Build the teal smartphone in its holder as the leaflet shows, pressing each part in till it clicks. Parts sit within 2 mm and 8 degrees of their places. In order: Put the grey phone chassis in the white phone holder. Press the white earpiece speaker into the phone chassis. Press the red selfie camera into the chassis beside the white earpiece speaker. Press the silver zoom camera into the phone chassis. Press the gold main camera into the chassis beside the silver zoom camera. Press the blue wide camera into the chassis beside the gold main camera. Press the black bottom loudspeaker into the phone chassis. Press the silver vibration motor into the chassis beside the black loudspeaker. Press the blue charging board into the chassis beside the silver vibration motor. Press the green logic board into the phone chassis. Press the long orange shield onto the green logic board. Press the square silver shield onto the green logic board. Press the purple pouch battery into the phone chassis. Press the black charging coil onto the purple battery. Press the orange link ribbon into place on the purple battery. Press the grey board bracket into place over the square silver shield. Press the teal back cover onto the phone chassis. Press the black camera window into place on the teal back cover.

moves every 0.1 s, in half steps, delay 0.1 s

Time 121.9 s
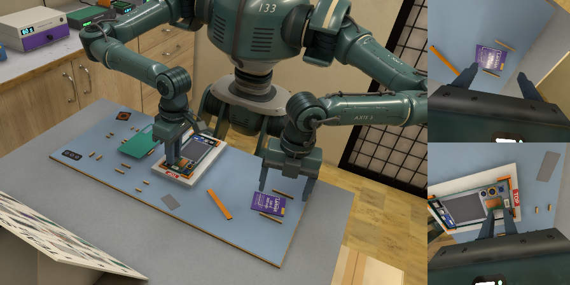C538 R485645419501600499453500412021e431593471 L550639387500600500597500475087e622586405

R500502500500500500514
R500500500500500500503
hold
hold
hold
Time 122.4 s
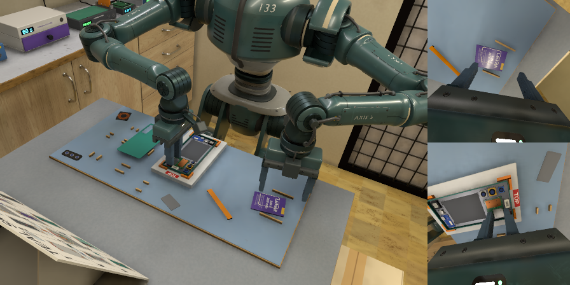C538 R485645419501600499453500412024e431593471 L550639387500600500597500475087e622586405

hold
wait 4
R500500500500500500477
hold
R502500500
hold
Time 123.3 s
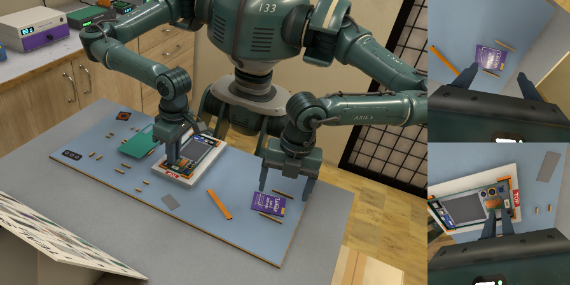C538 R485645419501600499453500412009e431593471 L550639387500600500597500475087e622586405

hold
hold
R500504500
hold
R500504500
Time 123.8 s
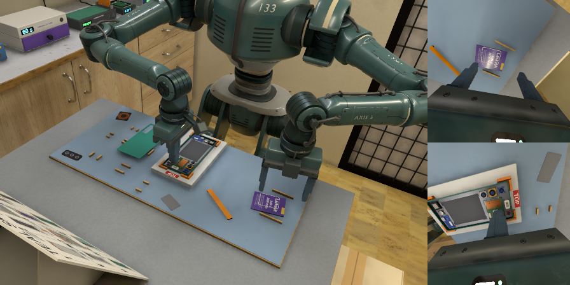C538 R486646419501600499453500412000e431593471 L550639387500600500597500475087e622586405

R500504500
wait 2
R500498500 L496506501
R500490500 L491512504
R500480500 L482520511
R499472502 L475526514
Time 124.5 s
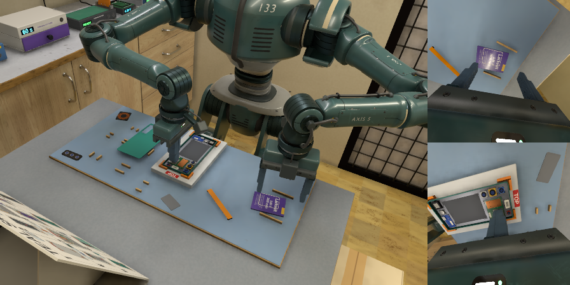C538 R486645419501600499453500412000e431593471 L548641388500600500597500475087e621586405

R489470513500498500500 L478528512e482506492
R480472526500494500540 L487528505
R464478546500490500540 L494522501
R450488564502488500540 L499516502
R439494577502486500540
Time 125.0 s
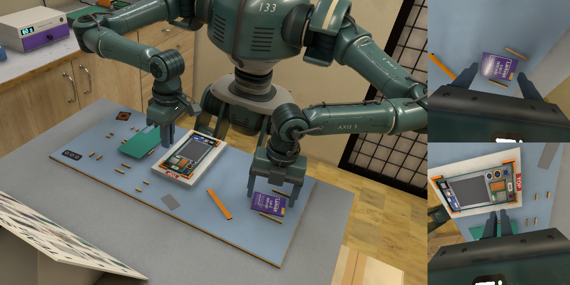C538 R479638426500600499458499409014e425589476 L544648390500600500597500475087e617589404

R434498584500484500536
R434500584500484500500 L500500500
R434500584502484500500
R434500584502484500500
R434502584502484500500
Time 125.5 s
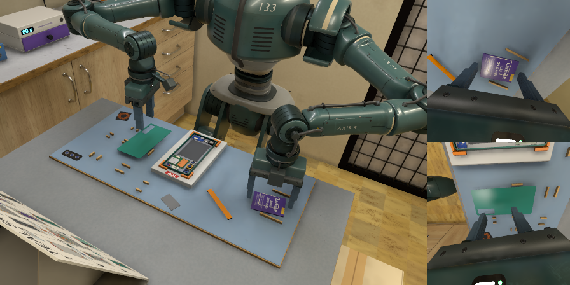C538 R461637449500600499472499404054e410588501 L544649390500600500597500475087e618589404

R434502582502484500500
R435500580500484500500
R445500569500486500500
R458500554500490500500
R473504533502494500500
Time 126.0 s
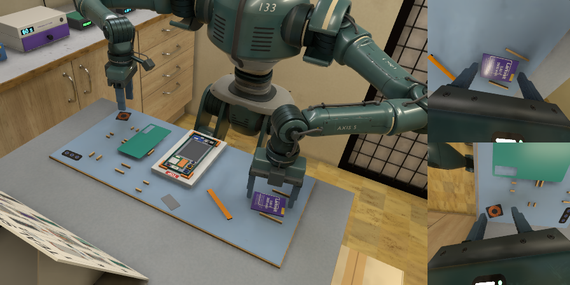C538 R444637470500600499486499401054e406583534 L544649390500600500597500475087e618589404

R487506515502496500500
R495508505
R499506502
R498504500
hold
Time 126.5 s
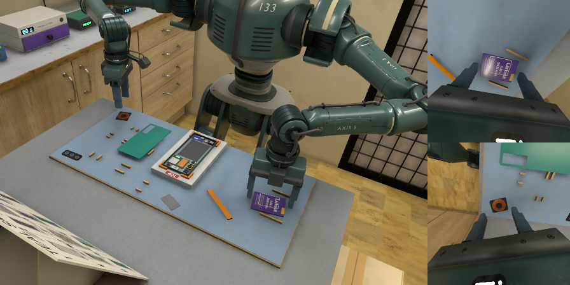C538 R442639474501600499489499401054e407582541 L544649390500600500597500475087e618589404

hold
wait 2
L498502500500502500500
L498506500
L500510500
L500512500
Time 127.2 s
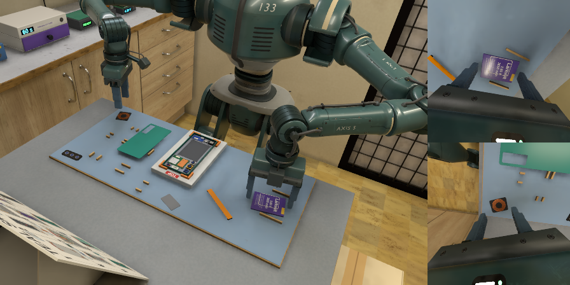C538 R442639474501600499489499401054e407582541 L544649390500600500597500474087e617589404

L500512500
L500508500
hold
hold
L500500500500500500483
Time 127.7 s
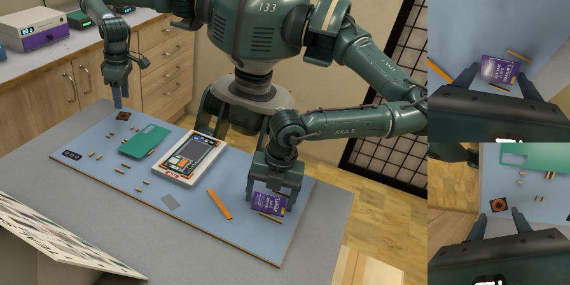C538 R442639474501600499489499401054e407582541 L544651390500600500597500474087e617590404

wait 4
L500500500500500500492
hold
hold
L500494502
L499488502500504500500
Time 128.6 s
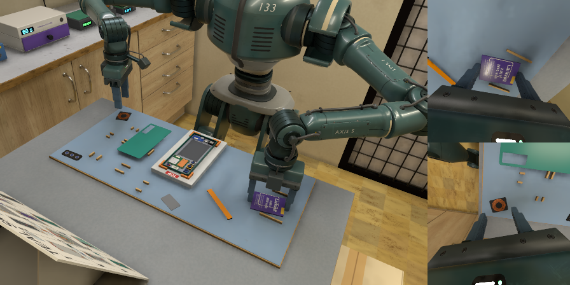C538 R442639474501600499489499401054e407582541 L544652390500600500597500474077e617590404

L488478511500514500500
L473472523500530500500
L450470541500552500500
L434472559501572498500
L425480570500586498500e422494474
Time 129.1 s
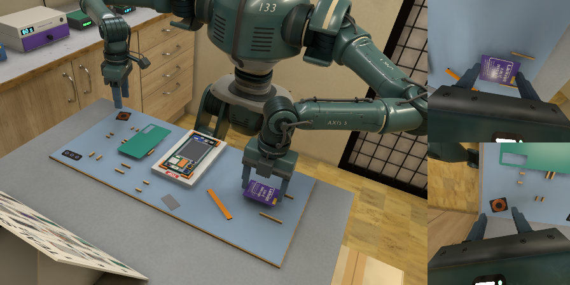C538 R442639474501600499489499401054e407582541 L538646395500600500588500452077e612589401

L417488574500592500500
L416494576502594501500
L416498576502594500500
L415500574500592500500
L419500573500590502500
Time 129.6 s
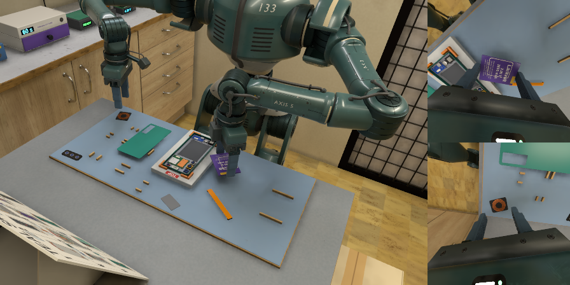C538 R442639474501600499489500401054e407582541 L516643415501600500520500402077e587589396

L431500564500578502500e414494509
L446500548500562502500
L466502529500538500500
L485506514500518500500
L495508505
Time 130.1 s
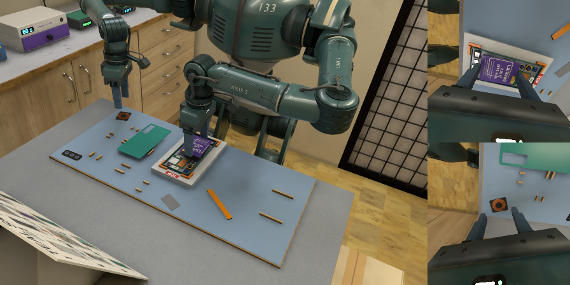C538 R441639474501600499489499401054e407582541 L499643430501600500456500410077e566589398

L499508502
L500504500500500500500
hold
hold
hold
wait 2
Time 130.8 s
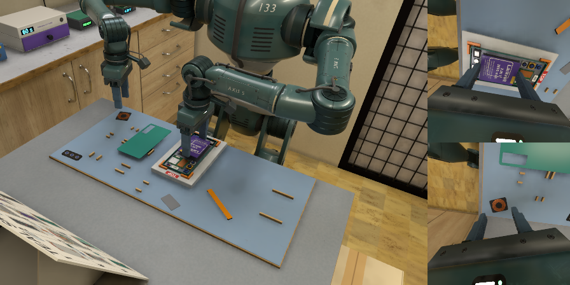C538 R442639474501600499489499401054e407582541 L498644431501600500454500411077e565590399

hold
L500504500
L500508500
L500510500
L500510500
hold
L500502500500500502514
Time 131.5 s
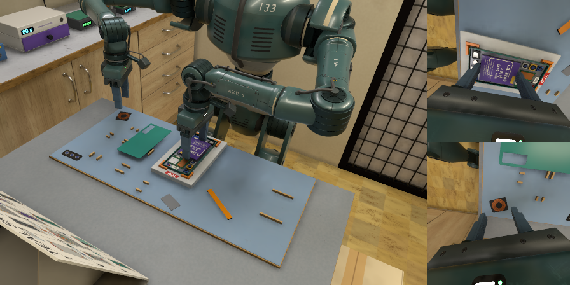C538 R442639474501600499489499401054e407582541 L498646431501600500454500411077e565591399

L500500500500500502503
hold
L500500500
hold
hold
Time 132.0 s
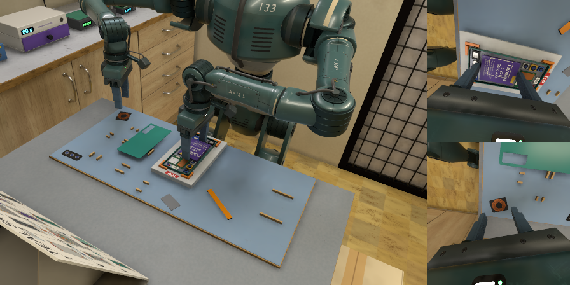C538 R442639474501600499489499401054e407582541 L498647431500600500454500411080e566591399

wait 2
L500498500
L500496500
L500496500
L500498500500500500476
hold
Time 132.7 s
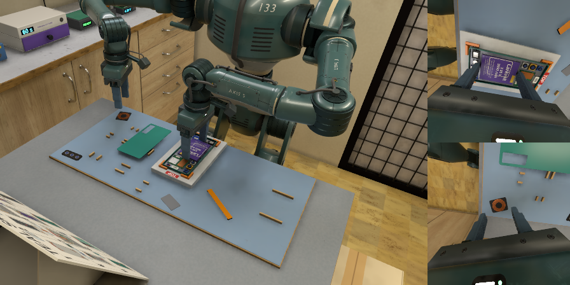C538 R442639474501600499489499401054e407582541 L498646431500600500454500411080e566591399

hold
hold
hold
L500502500
L500506500
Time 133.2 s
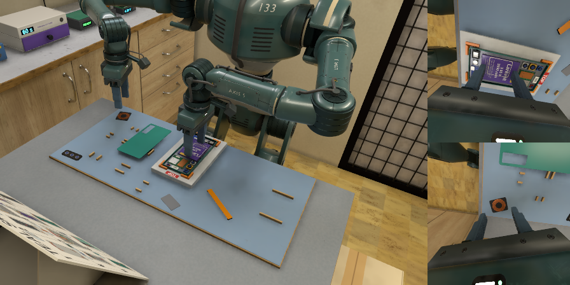C538 R442639474501600499489499401054e407582541 L498646431500600500454500411056e566591399

L500508500
hold
L500506500
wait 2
R500510500 L500500500
R500520500 L502492500
R500530500 L505480495500498500500
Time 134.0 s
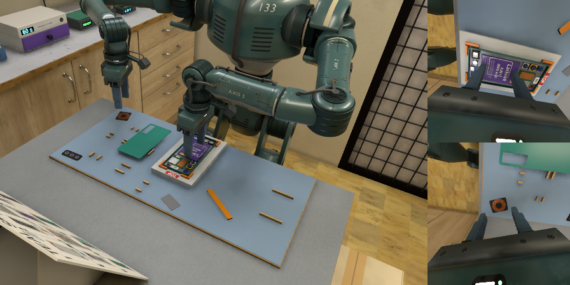C538 R442640474501600499489499401054e407582541 L498646431500600500454500411056e565591399

R500534500 L509472487500492500540
R500532500 L523470470500484500540
R502524500 L540472447500474500540
R502512500 L557480424500464500540
L567488411500456500533
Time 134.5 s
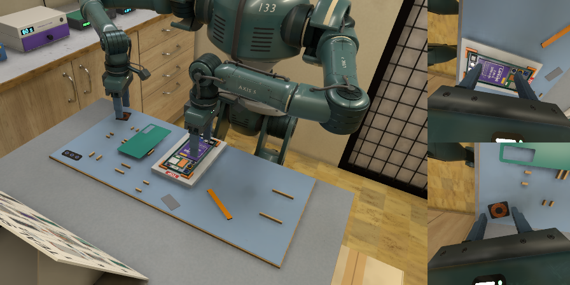C538 R442648473501600499489500401054e407585540 L504640424500600500465500406075e573588397

L572496406500454500500e594486497
L573498404500454500500
L575500401500452498500
L575500403500452498500
L573502404500454500500
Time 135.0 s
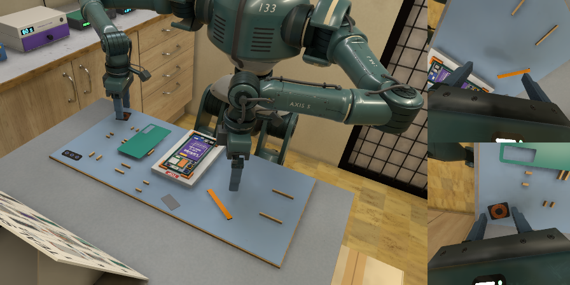C538 R442648473501600499489499401054e407585541 L523638398500600500508500400108e598585397

L570502407500454500500
R500500500500500502500 L561500421500460498500
L549500439498470499500
L530502462498482500500
L514504482500492500500
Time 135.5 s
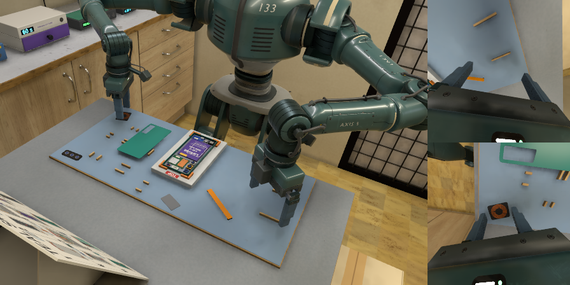C538 R442648473500600499489499401054e407585540 L541638376500600500546500411108e611584400

L504506493500496500500
L500506498
L500504500
hold
hold
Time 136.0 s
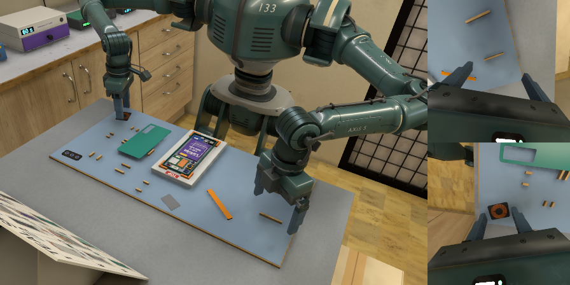C538 R442648473500600499489499401054e407585540 L543639373500600500550500413108e612585401

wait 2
R500504500
R500508500
R500512500
R498514500
R498512500
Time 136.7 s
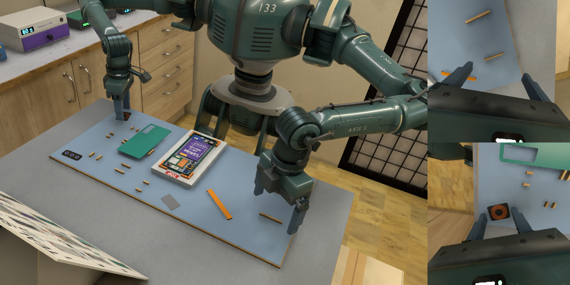C538 R442650473500600499489499401054e407585540 L543639373500600500549500413108e612585401

R500510500
hold
hold
hold
R500504500500500500487
hold
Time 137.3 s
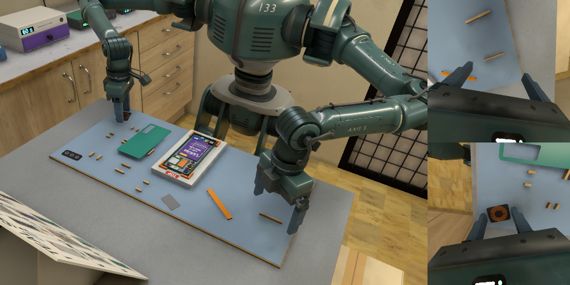C538 R441651473500600499489499401054e407586540 L543639373500600500549500413108e612585401

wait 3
R500504500500500500495
hold
hold
R500498498
R503490497
R514478488500502500500e496492483
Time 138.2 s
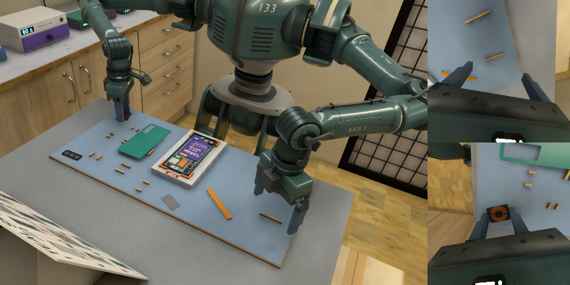C538 R442651473500600499489499401046e407586540 L543639373500600500549500413108e612585401

R528470479500506500500 L500500500
R551470463500510500500
R568474448500512500500
R582480439500514500500
R587488435500516500500
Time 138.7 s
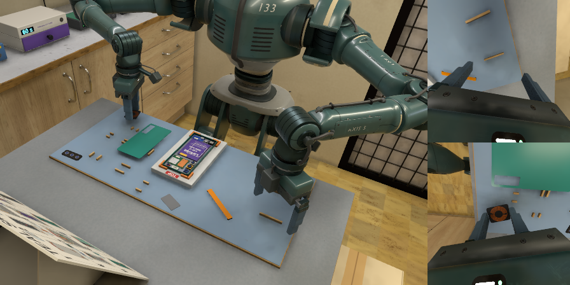C538 R452644466500600499482499402046e406587526 L543639373500600500549500413108e612585401

R589494435500516500500
R589498433500516498500e541516381
R588500433500516498500e550512387
R589502435498516500500e557512395
R587500435498516500500
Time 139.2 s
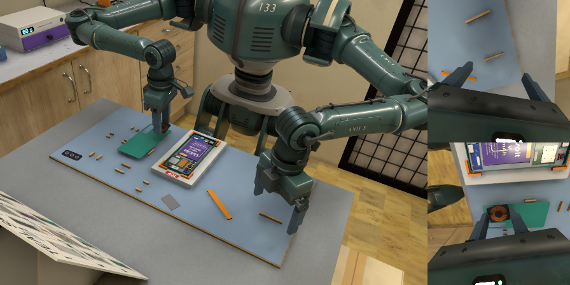C538 R477643447500600500467500406046e416593492 L543639373500600500549500413108e612585401

R585500436498516500500
R573500447498514499500
R556500459498510499500
R535502473500506498500
R517506486
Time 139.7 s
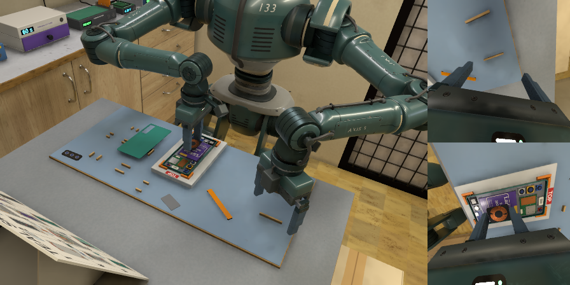C538 R498643432500600499454499411046e433595470 L543639373500600500549500413108e612585401

R505508497
R500506500
R498504500
hold
hold
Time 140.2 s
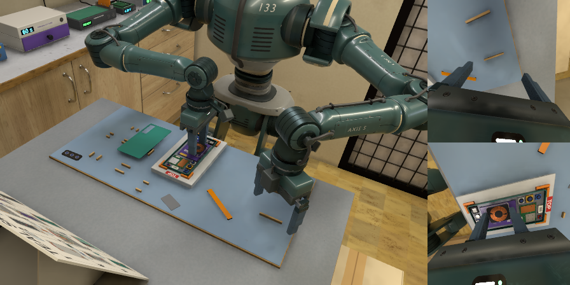C538 R500644430501600499454500411046e435596469 L543639373500600500549500413108e612585401

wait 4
R500502500500502502500
R500506500
R500506498
R500506500
hold
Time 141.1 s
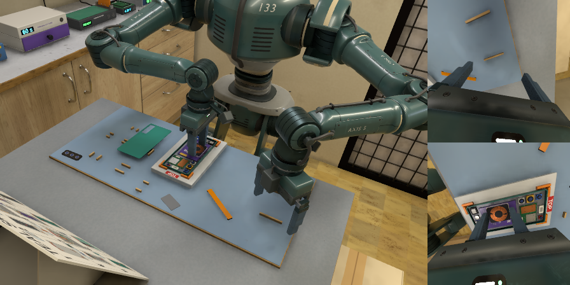C538 R500645430500600499453500412046e435596469 L543639373500600500549500413108e612585401

R500500500500500500514
R500500500500500500503
hold
R500500500
hold
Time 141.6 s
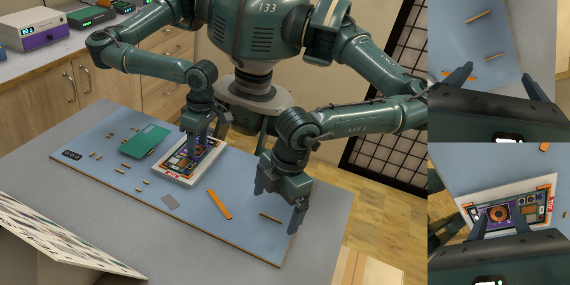C538 R500645430500600499453500412048e435596469 L543639373500600500549500413108e612585401

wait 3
R500498500
hold
R500498500
R500500500500500500476
R500500500
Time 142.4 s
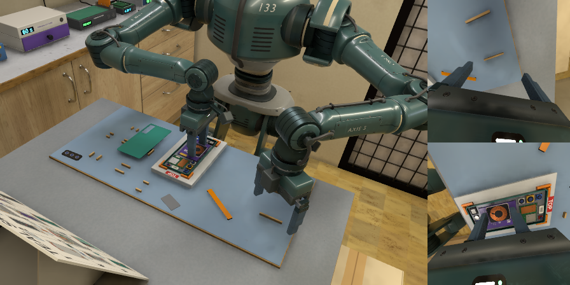C538 R500645430500600499453500412049e435596469 L543639373500600500549500413108e612585401

hold
hold
hold
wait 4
R500502500
R500504500
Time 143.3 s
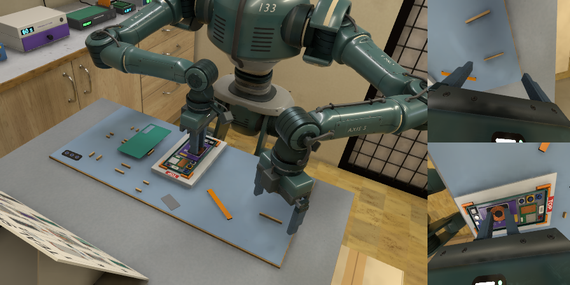C538 R500645430500600499453500412025e435596469 L543639373500600500549500413108e612585401

R500504500
R500504500
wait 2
R500496500 L495504503
R500490500 L485506508
R496480501500504500500 L466510519e473498490
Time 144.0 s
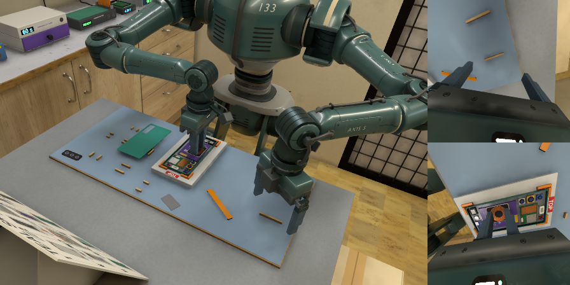C538 R500645430500600499453500412025e435596469 L542640373500600500549500413108e612585401

R487472505500510500540 L444514530
R465472515500524500540 L422516542
R442474525500540500540 L409520547
R420482534500556500540 L416520543
R405490542500566500540 L432520535
